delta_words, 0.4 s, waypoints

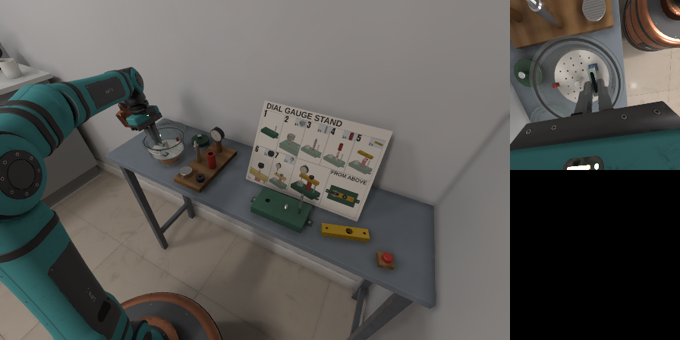R -381 535 751, 19 98 -9, -44 0 -90, 11. Camera 653, 0 68 74, 100 0 0

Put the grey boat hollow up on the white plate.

R right 1 down 31 near 1 tipaway 0 close 5
